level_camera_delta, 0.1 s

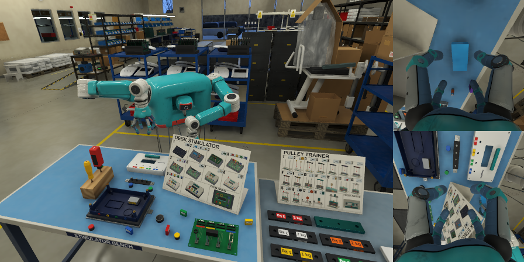R -266 476 959, -1 100 1, 79 0 61, 61, tips 0 -37 123, 37 0 123, 0 37 123, -37 0 123. L -37 732 1119, 0 100 0, -74 0 68, 77, tips 0 45 123, 45 0 123, 0 -45 123, -45 0 123. Base. Camera 800, -1 45 89, 100 2 0

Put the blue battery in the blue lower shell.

R500500500500500500499t500500500i500500501m500500500r499500500 L500533503500499501500t500500500i500500500m500500500r500500500 B500500500
